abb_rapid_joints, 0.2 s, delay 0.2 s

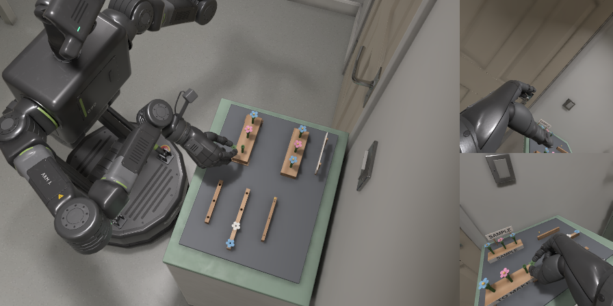R joints 113 21 -94 123 -136 85 -27, 483 56 96, 37 61 -70, 87 -50 3, 2, tips 15 34 124, 16 58 125, 6 44 72, -10 41 64, -21 39 58. L joints 18 48 79 138 93 -89 84, 285 396 291, 69 -72 -9, -72 -67 -21, 96, tips 15 12 123, 21 -106 124, 4 -106 125, -13 -107 122, -28 -104 102. Torso joints 198. Base. Camera 745 -391 1240, -21 35 -92, 85 53 1
T_ROB_R: MoveAbsJ [112.7,20.8,-94.2,123.3,-135.6,85.2,-27.2], vmax, fine, tool0;
T_ROB_R: g_MoveTo 1.8;
T_ROB_R: Set_thumb [15.2,34.0,124.0];
T_ROB_R: Set_index [16.0,57.8,125.3];
T_ROB_R: Set_middle [6.1,43.7,72.5];
T_ROB_R: Set_ring [-9.8,40.5,64.3];
T_ROB_R: Set_little [-21.0,38.9,58.2];
T_ROB_L: MoveAbsJ [18.5,48.0,79.4,137.7,92.7,-88.9,83.6], vmax, fine, tool0;
T_ROB_L: g_MoveTo 96.0;
T_ROB_L: Set_thumb [15.0,12.0,123.1];
T_ROB_L: Set_index [21.1,-105.6,124.2];
T_ROB_L: Set_middle [4.0,-106.2,125.3];
T_ROB_L: Set_ring [-12.6,-106.9,121.5];
T_ROB_L: Set_little [-28.2,-104.4,102.2];
Set_torso [198.2];
Set_base [0.0,0.0,0.0];

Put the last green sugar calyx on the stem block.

T_ROB_R: MoveAbsJ [112.8,16.2,-94.4,117.7,-134.8,85.4,-28.6], vmax, fine, tool0;
T_ROB_R: g_MoveTo 0.0;
T_ROB_R: Set_thumb [15.3,35.5,123.5];
T_ROB_R: Set_index [15.7,56.7,124.7];
T_ROB_R: Set_middle [6.1,43.6,72.2];
T_ROB_R: Set_ring [-9.8,40.6,64.2];
T_ROB_R: Set_little [-21.5,38.9,58.8];
Set_base [0.0,-0.1,0.0];
